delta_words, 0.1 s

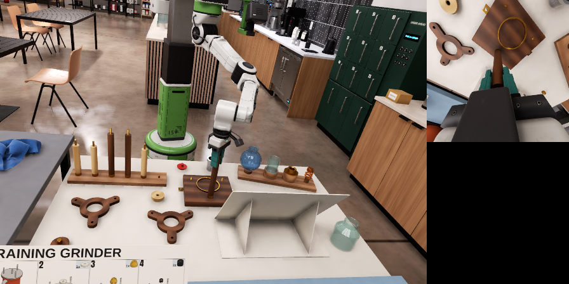R 102 607 979, 0 100 0, 53 0 85, 25. Base. Camera 818, 7 47 88, 99 -15 0

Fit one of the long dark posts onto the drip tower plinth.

R down 2 cw 27 open 10 B500500500
